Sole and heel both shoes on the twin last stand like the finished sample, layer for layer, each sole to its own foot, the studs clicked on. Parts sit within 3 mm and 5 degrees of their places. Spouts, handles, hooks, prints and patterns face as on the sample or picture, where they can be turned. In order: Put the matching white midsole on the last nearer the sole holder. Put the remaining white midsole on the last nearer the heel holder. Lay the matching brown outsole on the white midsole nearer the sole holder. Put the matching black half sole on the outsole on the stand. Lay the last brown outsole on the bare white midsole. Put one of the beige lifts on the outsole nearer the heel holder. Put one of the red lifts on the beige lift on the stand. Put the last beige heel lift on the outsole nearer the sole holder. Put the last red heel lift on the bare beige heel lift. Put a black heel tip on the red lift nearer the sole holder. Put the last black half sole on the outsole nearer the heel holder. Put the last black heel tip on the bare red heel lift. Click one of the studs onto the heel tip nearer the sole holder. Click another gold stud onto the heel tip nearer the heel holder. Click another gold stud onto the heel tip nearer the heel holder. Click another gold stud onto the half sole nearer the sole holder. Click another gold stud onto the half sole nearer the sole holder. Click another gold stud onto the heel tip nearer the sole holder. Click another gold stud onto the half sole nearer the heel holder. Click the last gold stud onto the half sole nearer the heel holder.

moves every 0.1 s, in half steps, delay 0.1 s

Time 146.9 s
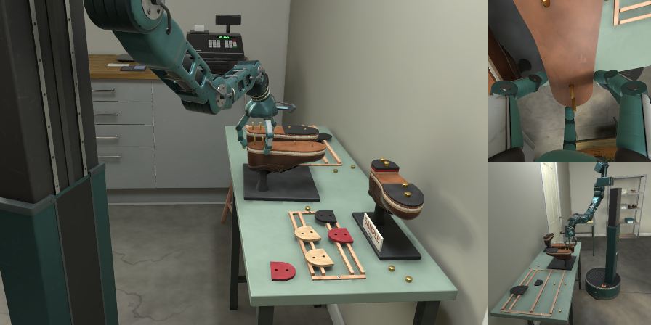C523 R520625579499600500440499420081t500451652i545526652m461523652e483567505

R500500500t500497500i501501500m494503501
R500498500i498499500
R500484500
R501466496
R506452477500504500500
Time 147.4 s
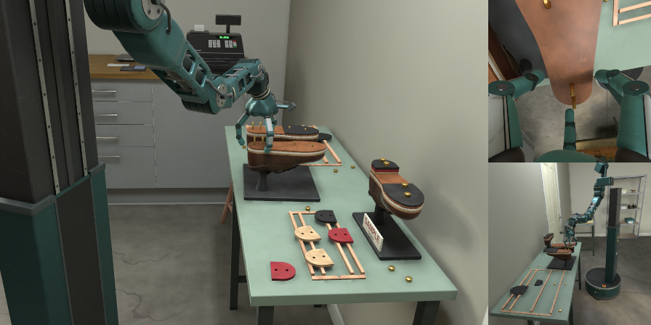C523 R520623579499600500440499420091t500447652i547527652m453527653e483567505

R514446452500508500500t500502500i498499500m501499500
R522460427500514500500t500508500i494496500m506496500
R529484412500516500500t500512500i489494500m510494500
R534510404498518500500t500512500i490494500m510494500
R536526407498520500500t500502500i497498500m503498500
